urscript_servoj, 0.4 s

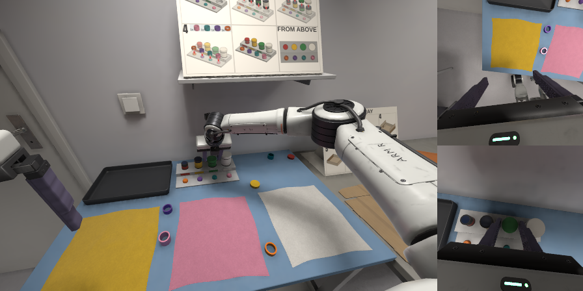R joints 98 31 -111 73 -106 61 65, 687 -252 65, 48 -13 -86, -26 -96 0, 51. L joints 123 45 -98 107 -63 98 -117, 398 189 240, 0 0 -100, 0 -100 0, 128. Torso joints 299. Base. Head -25 32. Camera 151 -38 490, 77 -36 -53, -42 -91 0
servoj([1.7109, 0.5487, -1.9322, 1.2758, -1.8540, 1.0602, 1.1309]) # right
rq_move(154) # right
servoj([2.1491, 0.7792, -1.7112, 1.8755, -1.0994, 1.7048, -2.0401]) # left
rq_move(0) # left
set_torso([0.299])
set_base([0.000, 0.000, 0.0000])
set_head([-0.4340, 0.5582])

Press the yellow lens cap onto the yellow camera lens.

servoj([1.7308, 0.5534, -1.9215, 1.2814, -1.8405, 1.0817, 1.1187]) # right
set_base([0.000, 0.000, 0.0003])
set_head([-0.4316, 0.5611])
